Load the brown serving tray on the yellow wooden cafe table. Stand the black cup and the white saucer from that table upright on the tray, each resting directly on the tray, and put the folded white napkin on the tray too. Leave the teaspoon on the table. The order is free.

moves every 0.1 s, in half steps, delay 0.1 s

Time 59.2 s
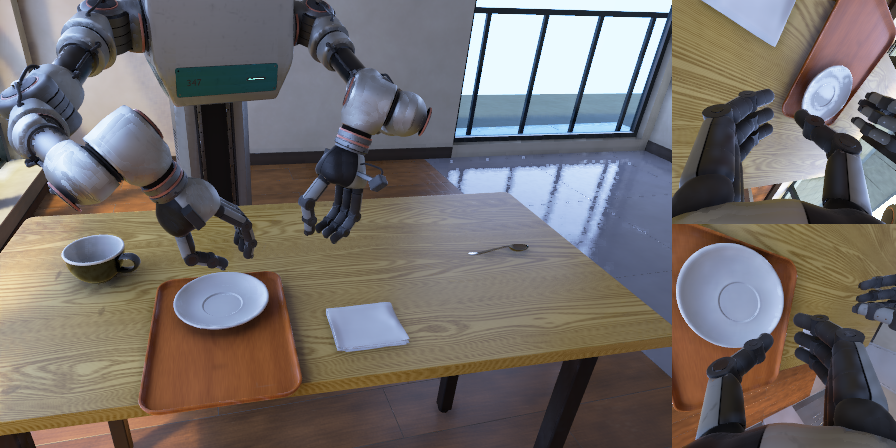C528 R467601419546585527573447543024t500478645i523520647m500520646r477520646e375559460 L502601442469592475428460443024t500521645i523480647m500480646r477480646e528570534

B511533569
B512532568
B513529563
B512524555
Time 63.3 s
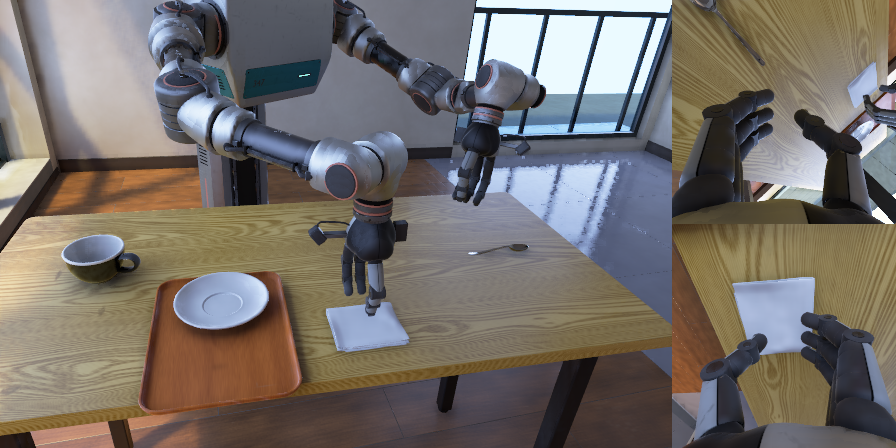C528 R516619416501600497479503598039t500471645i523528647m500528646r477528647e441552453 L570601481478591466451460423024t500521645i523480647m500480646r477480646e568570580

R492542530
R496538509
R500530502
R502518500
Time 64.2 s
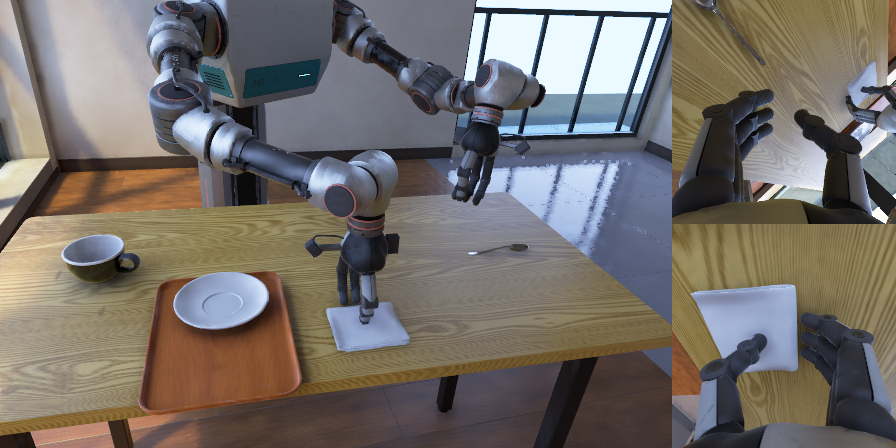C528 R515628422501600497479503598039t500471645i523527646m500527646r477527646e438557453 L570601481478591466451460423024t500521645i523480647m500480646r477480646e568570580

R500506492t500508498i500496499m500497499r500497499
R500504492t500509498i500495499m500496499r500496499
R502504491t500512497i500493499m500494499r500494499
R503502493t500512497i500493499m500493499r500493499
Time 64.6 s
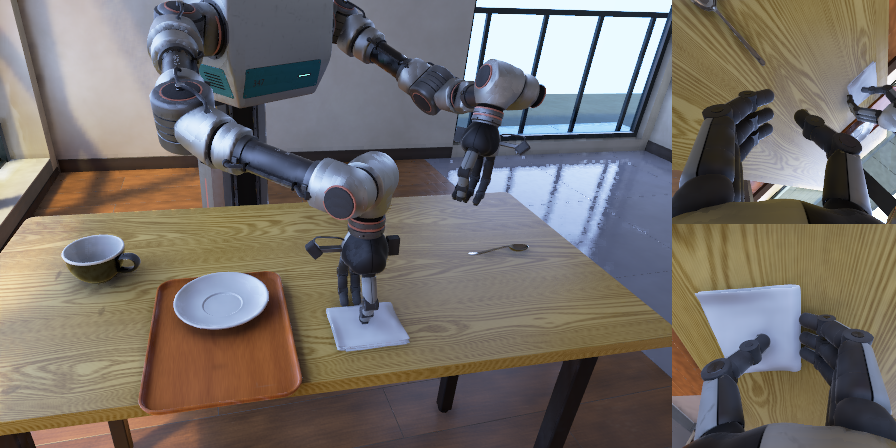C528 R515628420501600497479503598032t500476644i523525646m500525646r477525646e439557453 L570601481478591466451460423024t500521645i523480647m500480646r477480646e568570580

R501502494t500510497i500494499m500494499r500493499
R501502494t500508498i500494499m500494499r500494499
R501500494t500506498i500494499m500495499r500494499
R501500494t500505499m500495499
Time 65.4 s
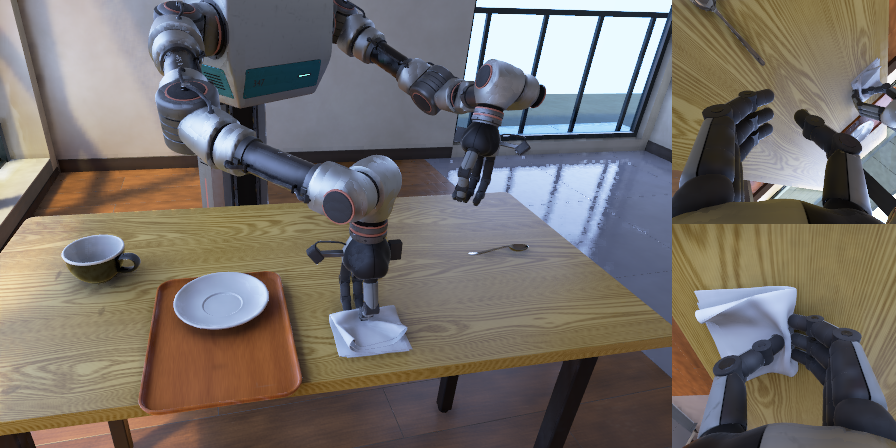C528 R516629418501600497479503598005t500492640i523513644m500514645r477513644e441557454 L570601481478591466451460423024t500521645i523480647m500480646r477480646e568570580

R501500496t500504499i500496500r500496500
Rt500504499m500494499
Rt500504499i500497500r500497500
Rt500505499m500493499
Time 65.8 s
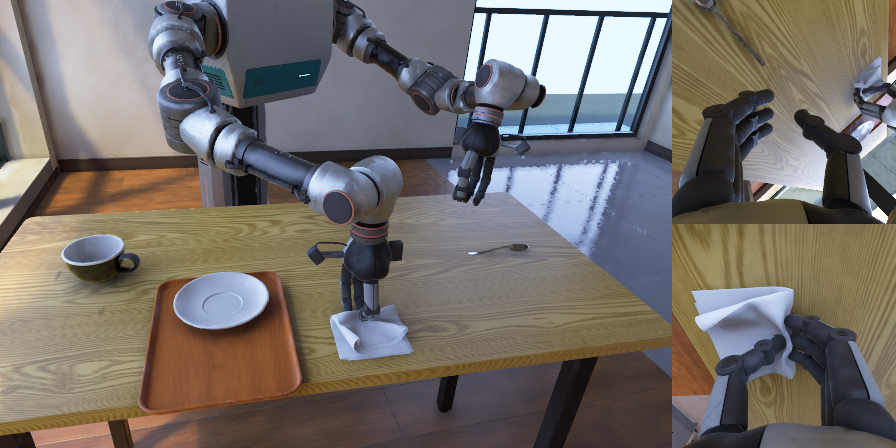C528 R516629417501600497479503598002t500494640i523509644m500514645r477510645e441557454 L570601481478591466451460423024t500521645i523480647m500480646r477480646e568570580

Ri500497499r500497499
Rt500505498m500492498
Rt500506498r500497499
R500500500i500498500
R500492500
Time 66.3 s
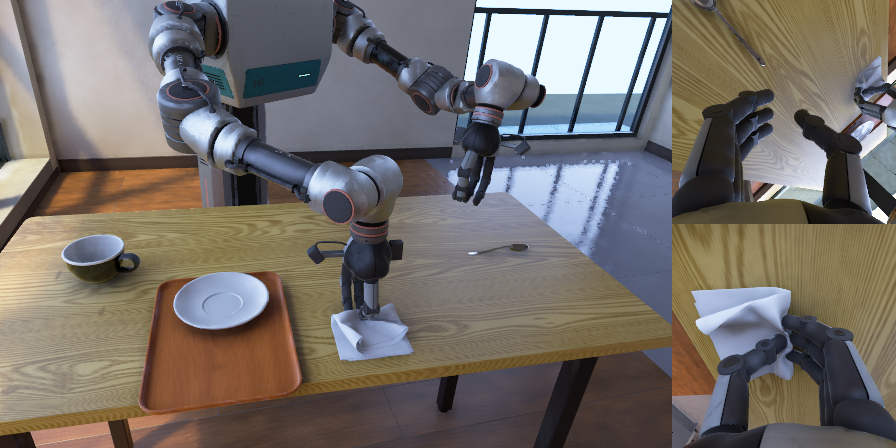C528 R516628417501600497479503598001t500495641i523507644m500513646r477507644e441557454 L570601481478591466451460423024t500521645i523480647m500480646r477480646e568570580

R500478498i500498500m500491497r500498500
R500456498t500505498m500490497r500498500
R498438500t500505498i500498500r500498500
R493422495m500490497r500498500
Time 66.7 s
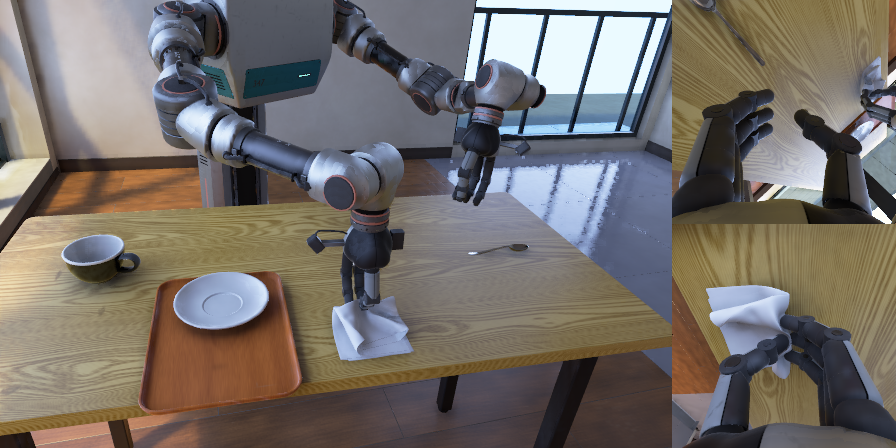C528 R516621417501600497479503598000t500497640i523505644m500513647r477505644e440555453 L570601481478591466451460423024t500521645i523480647m500480646r477480646e568570580

R484416485t500505498i500498500
R464434465t500506498r500498500
R445460444i500498499m500490496
R432482433m500489496 L500500498
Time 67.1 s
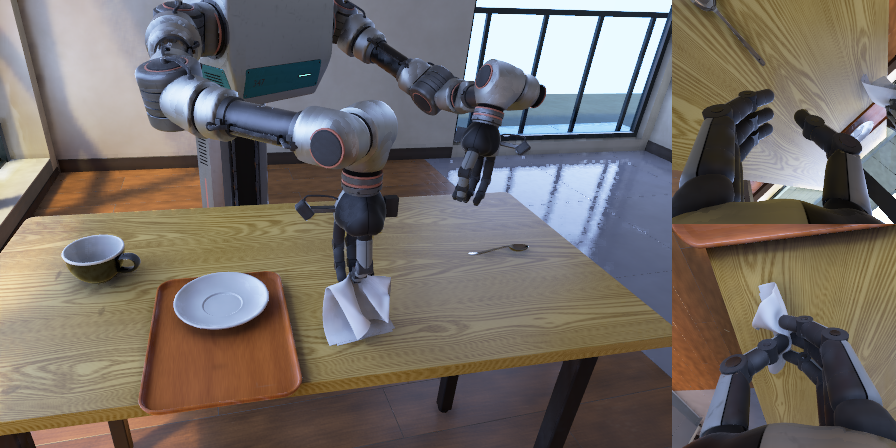C528 R510606411501600497479503598000t500497641i523503644m500513647r477504644e436547450 L570601481478591466451459423024t500521645i523480647m500480646r477480646e568570580

R429496429t500506497
R430500431i500499500r500499500
R430500431m500488496
R430500431
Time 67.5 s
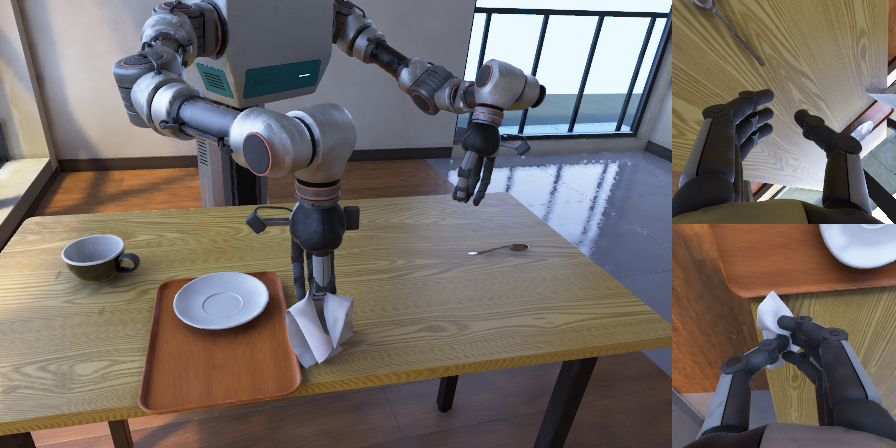C528 R494605396501600497479503598000t500497641i523502644m500513647r477503644e428545448 L570601481478591466451460423024t500521645i523480647m500480646r477480646e568570579

R430502431t500507497i500499500
R435506436
R443512445
R464522465r500499500
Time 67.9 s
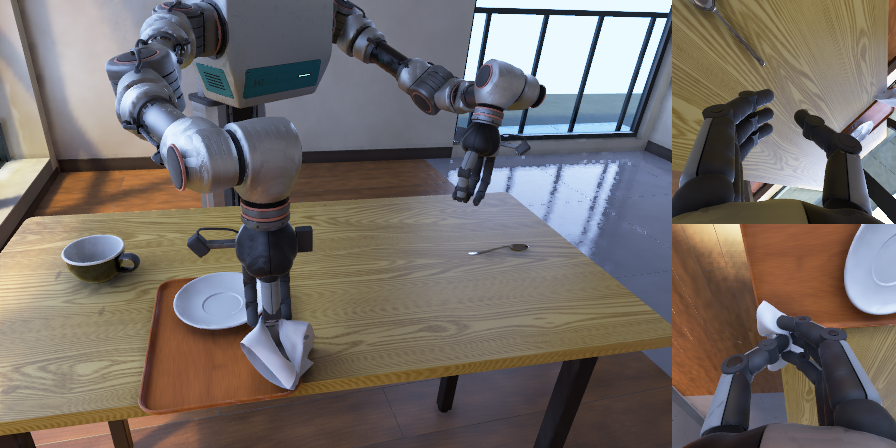C528 R479605382501600498479503598000t500497641i523501644m500513648r477502644e426544448 L570601481478591466451460423024t500521645i523480647m500480646r477480646e568570579

R484526483i500499500
R497518495
Rt500507497m500487496
hold
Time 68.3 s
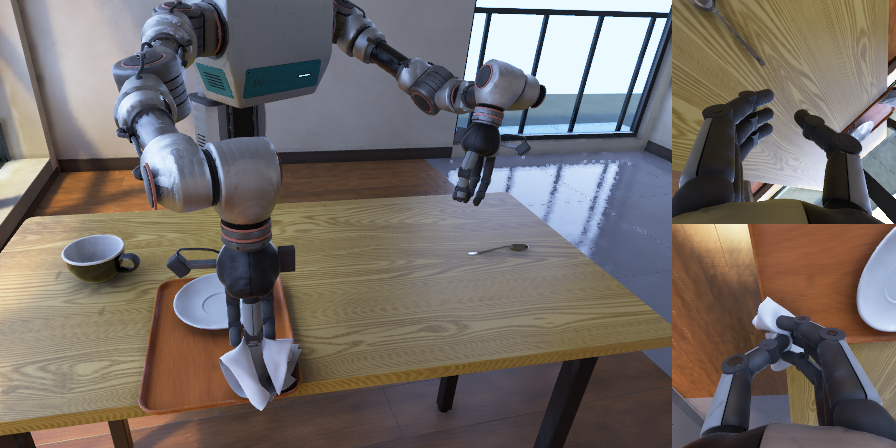C528 R475610378501600497479503598000t500497641i523501644m500514648r477502644e428545448 L570601481478591466451460423024t500521645i523480647m500480646r477480646e568570579

Rm500487495r500499499
R498500502i500499500m500486495
R497504513t500508496
R494508528
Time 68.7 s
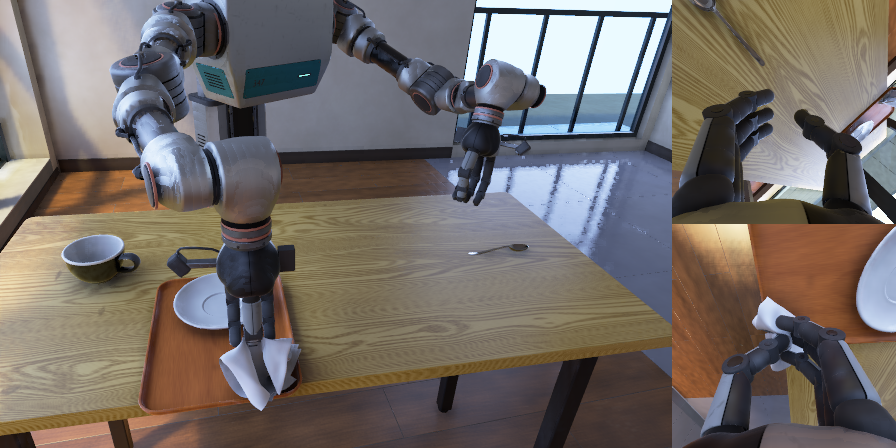C528 R475610379501600497479503598000t500497642i523500644m500513648r477501643e427545448 L570601481478591466451460423024t500521645i523480647m500480646r477480646e568570579

R490514537
R488518541
R490526539
R493536532
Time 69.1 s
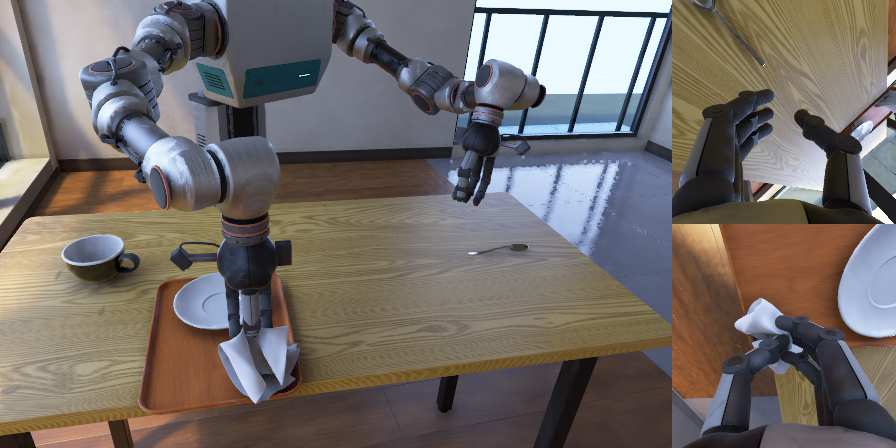C528 R473613387501600496479504598000t500497642i523500644m500513648r477500643e416548448 L570601481478591466451460423024t500521645i523480647m500480646r477480646e568570579

R494542522
R497544513
R497540507
R500532502
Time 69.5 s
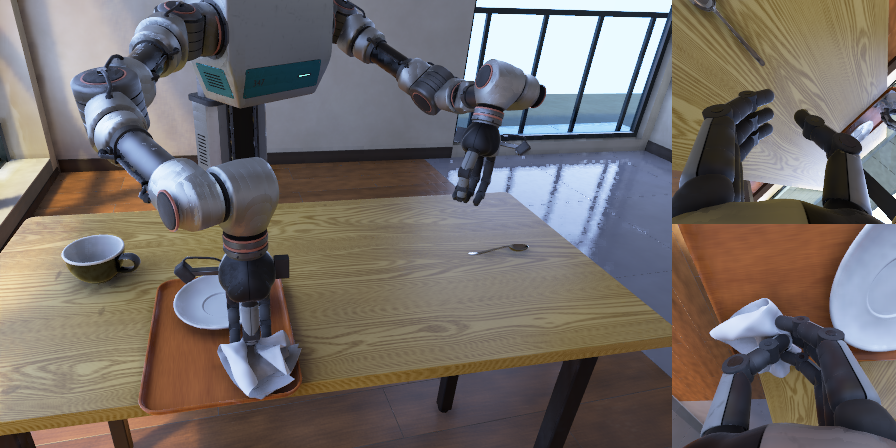C528 R472622391501600497479503598000t500497642i523500644m500513648r477500643e411552448 L570601481478591466451460423024t500521645i523480647m500480646r477480646e568570579

R500518500
hold
hold
R491492508
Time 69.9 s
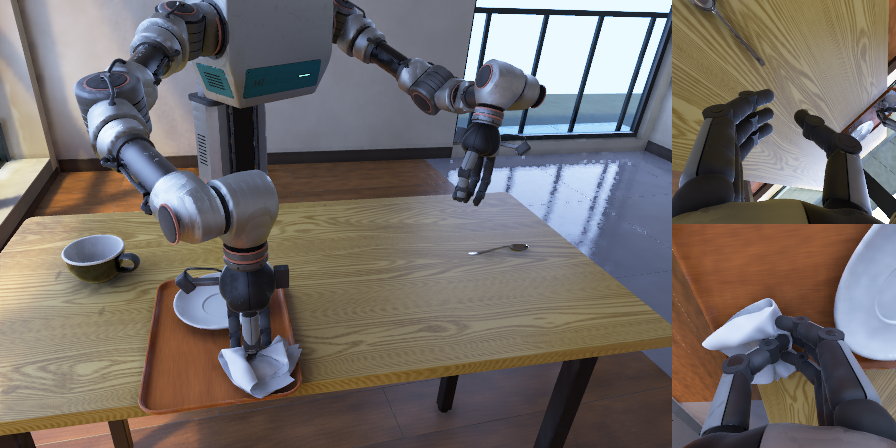C528 R472625392501600497479503598000t500497642i523500644m500513648r477500643e411554449 L570601481478591466451460423024t500521645i523480647m500480646r477480646e568570579

R481486514
R475488518
R478494519
R488498511
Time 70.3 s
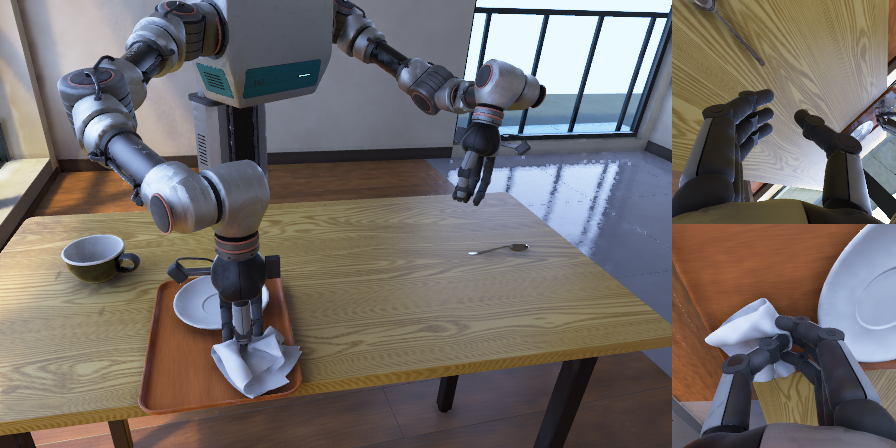C528 R468623395501600496479504598000t500497642i523500644m500513648r477500643e405553449 L570601481478591466451460423024t500521645i523480647m500480646r477480646e568570579

R497500503
hold
hold
hold
R501500496
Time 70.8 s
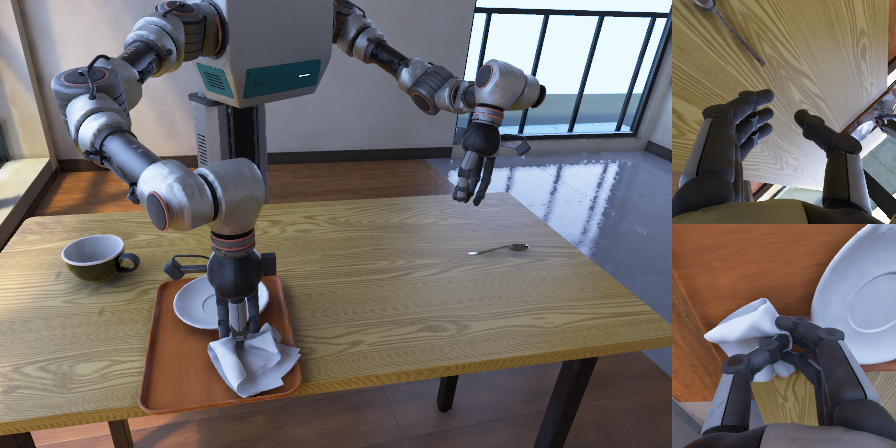C528 R467623396501600497479503598000t500497642i523500644m500513648r477500643e403552449 L570601481478591466451460423024t500521645i523480647m500480646r477480646e568570579

R502502491t500504498i500502500m500489495r500502501
R503502493t500493501i500511502m500497497r500510503
Rt500481503i500521503m500507498r500519503
Rt500476503i500521502m500511498r500518502
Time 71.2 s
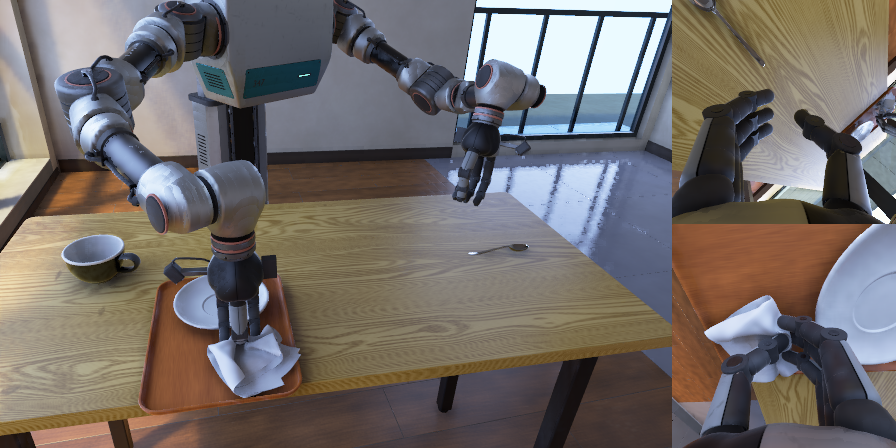C528 R468623394501600497479503598000t500495642i523505645m500513647r477505645e404553449 L570601481478591466451460423024t500521645i523480647m500480646r477480646e568570579

Rt500480502i500515501m500512500r500515501
Rt500490501m500507501
Rm500502500
hold
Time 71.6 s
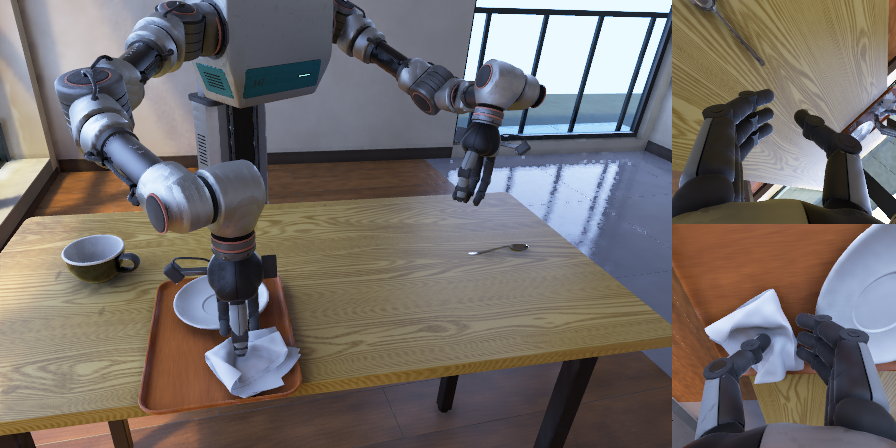C528 R468623394501600497479503598031t500475645i523523646m500524647r477522646e404553449 L570601481478591466451460423024t500521645i523480647m500480646r477480646e568570579

R500498500
R500488500
R500476500
R500462500
R500452500
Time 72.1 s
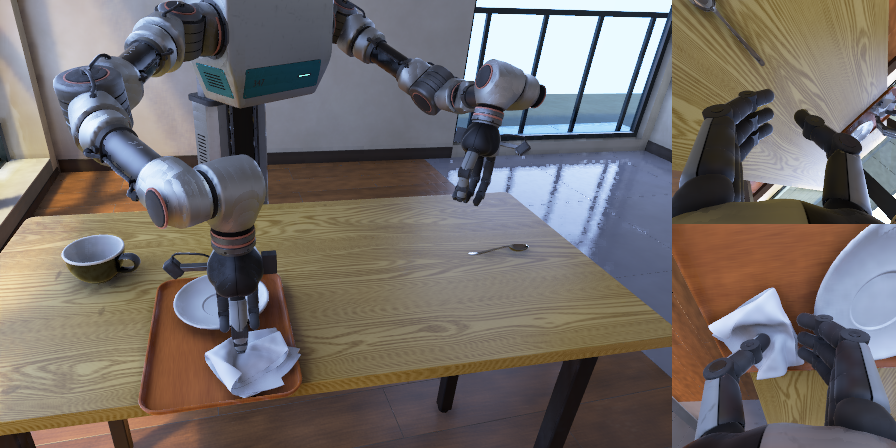C528 R468621395501600497479503598031t500475645i523523646m500523646r477523646e404552449 L570601481478591466451460423024t500521645i523480647m500480646r477480646e568570579

R500444500
R500442500
R500452500
R500468500
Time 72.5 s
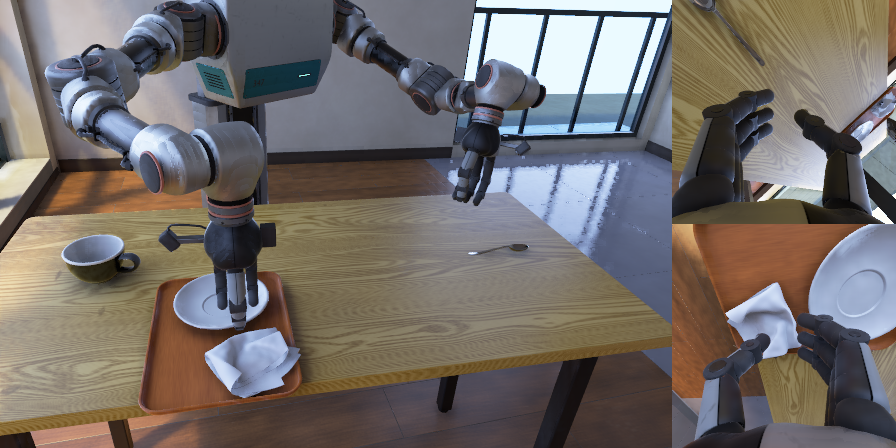C528 R468609395501600497479503598031t500475645i523523646m500523646r477523646e402547448 L570601481478591466451460423024t500521645i523480647m500480646r477480646e568570579

R500484500
hold
hold
hold
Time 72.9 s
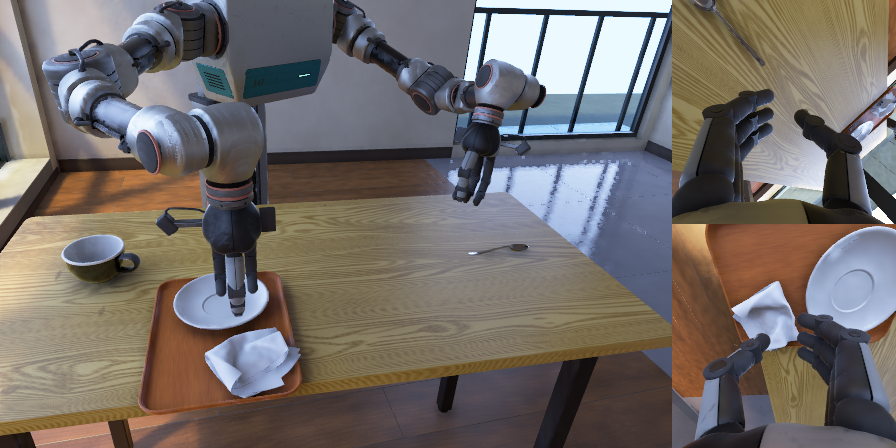C528 R468604395501600497479503598031t500475645i523523646m500523646r477523646e402545448 L570601481478591466451460423024t500521645i523480647m500480646r477480646e568570579

R482502510t500495500i500506500m500506500r500506500
R462502523t500489500i500511500m500511500r500511500
R441502537t500484500i500516500m500516500r500516500
R423504549t500481500i500518500m500518500r500518500
